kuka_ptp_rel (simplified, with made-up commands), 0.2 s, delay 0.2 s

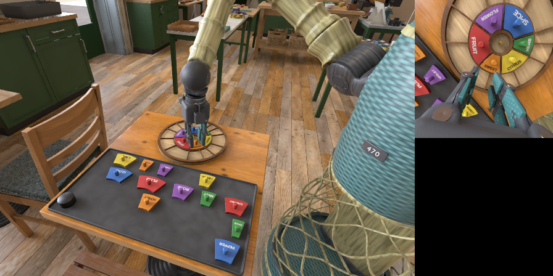R joints 149 51 13 129 -75 -53 -41, 549 -352 828, 0 0 -100, -100 0 0, 30. Torso joints 528. Base. Camera 742 228 1299, -30 -74 -61, -93 36 3

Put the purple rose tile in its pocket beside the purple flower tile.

PTP_REL {A1 -3.04, A2 -6.99, A3 2.26, A4 -2.96, A5 4.73, A6 3.47, A7 21.91}
